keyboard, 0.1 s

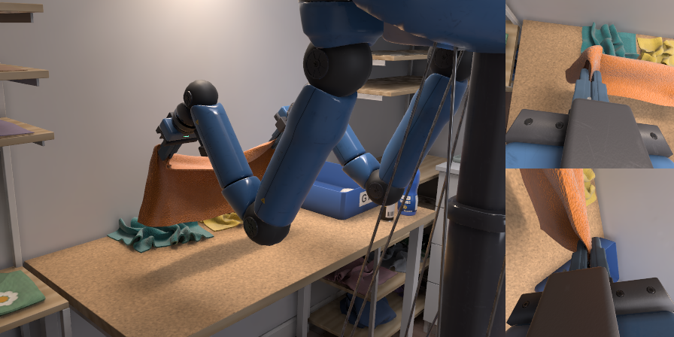R 73 332 1559, -45 73 51, -49 -68 54, 8. L -216 303 1281, -46 71 53, 76 0 65, 5. Base. Camera 615, 0 26 97, 100 -1 0

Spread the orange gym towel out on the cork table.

R> a6 f10 w1 q1 x3 L> a5 f5 s1 q1 x5
